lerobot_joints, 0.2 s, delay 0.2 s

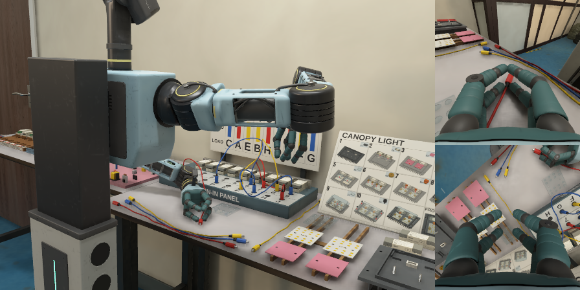R joints 122 84 -112 116 108 -102 -22, 357 -349 234, -17 13 -98, 57 82 0, 17, tips 19 -16 131, 19 16 131, -19 17 131, -19 -16 131. L joints 45 19 -88 77 136 -61 -17, 267 -114 26, -60 -77 -23, -79 62 0, 0, tips 19 6 132, 19 -7 132, -19 -13 133, -19 12 133. Torso joints 701. Base. Camera -661 -820 504, 80 56 -22, 58 -81 3
{"right_j1.pos": 122.1, "right_j2.pos": 84.4, "right_j3.pos": -112.4, "right_j4.pos": 115.5, "right_j5.pos": 108.4, "right_j6.pos": -102.0, "right_j7.pos": -22.1, "right_grip.pos": 15, "right_thumb_x.pos": 18.6, "right_thumb_y.pos": -16.4, "right_thumb_z.pos": 131.2, "right_index_x.pos": 18.6, "right_index_y.pos": 16.3, "right_index_z.pos": 131.1, "right_middle_x.pos": -18.6, "right_middle_y.pos": 16.6, "right_middle_z.pos": 130.9, "right_ring_x.pos": -18.6, "right_ring_y.pos": -16.1, "right_ring_z.pos": 130.9, "left_j1.pos": 45.2, "left_j2.pos": 18.8, "left_j3.pos": -88.3, "left_j4.pos": 76.8, "left_j5.pos": 136.3, "left_j6.pos": -60.6, "left_j7.pos": -16.6, "left_grip.pos": 0, "left_thumb_x.pos": 18.5, "left_thumb_y.pos": 6.2, "left_thumb_z.pos": 132.0, "left_index_x.pos": 18.6, "left_index_y.pos": -7.2, "left_index_z.pos": 132.2, "left_middle_x.pos": -18.6, "left_middle_y.pos": -12.7, "left_middle_z.pos": 132.6, "left_ring_x.pos": -18.6, "left_ring_y.pos": 11.6, "left_ring_z.pos": 132.7, "t1.pos": 700.9, "forward.pos": 0.0, "left.pos": 0.0, "turn_left.pos": 0.0}

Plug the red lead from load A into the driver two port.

{"right_j1.pos": 122.1, "right_j2.pos": 84.4, "right_j3.pos": -112.3, "right_j4.pos": 115.6, "right_j5.pos": 108.5, "right_j6.pos": -102.1, "right_j7.pos": -21.9, "right_grip.pos": 14, "right_thumb_x.pos": 18.6, "right_thumb_y.pos": -16.4, "right_thumb_z.pos": 131.1, "right_index_x.pos": 18.6, "right_index_y.pos": 16.4, "right_index_z.pos": 131.1, "right_middle_x.pos": -18.6, "right_middle_y.pos": 17.0, "right_middle_z.pos": 130.9, "right_ring_x.pos": -18.6, "right_ring_y.pos": -16.0, "right_ring_z.pos": 131.8, "left_j1.pos": 55.3, "left_j2.pos": 23.7, "left_j3.pos": -88.4, "left_j4.pos": 85.9, "left_j5.pos": 132.9, "left_j6.pos": -63.1, "left_j7.pos": -6.4, "left_grip.pos": 0, "left_thumb_x.pos": 18.5, "left_thumb_y.pos": -10.9, "left_thumb_z.pos": 123.0, "left_index_x.pos": 18.6, "left_index_y.pos": 17.1, "left_index_z.pos": 118.3, "left_middle_x.pos": -18.6, "left_middle_y.pos": 12.9, "left_middle_z.pos": 119.2, "left_ring_x.pos": -18.6, "left_ring_y.pos": -13.7, "left_ring_z.pos": 119.4, "t1.pos": 700.9, "forward.pos": -0.1, "left.pos": -0.2, "turn_left.pos": 0.0}
